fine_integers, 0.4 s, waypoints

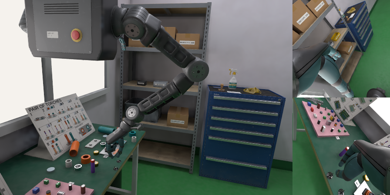R 39 -162 75, 1 0 -100, -60 80 -1, 4, tips 16 32 123, 16 58 124, 6 43 73, -10 40 65. L 680 99 589, 0 1 -100, -82 58 0, 96, tips 15 12 123, 21 -106 124, 4 -106 125, -13 -107 122. Base. Camera -742 -505 563, 94 24 -22, 26 -97 4
3899,-16161,7458,-9916,29710,-62,353,1553,3222,12344,1596,5838,12441,616,4313,7346,-988,4011,6548,68037,9872,58860,-14389,27875,91,9600,1505,1197,12309,2111,-10566,12423,399,-10620,12530,-1255,-10691,12154,0,0,0

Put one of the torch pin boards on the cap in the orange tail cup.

4039,-15973,2008,-9780,29751,-62,646,1453,3122,12444,1496,6239,12541,616,4313,7446,-988,4011,6648,68027,9876,58832,-14390,27875,91,9600,1503,1197,12309,2112,-10565,12424,399,-10619,12530,-1257,-10691,12154,-1,2,-1
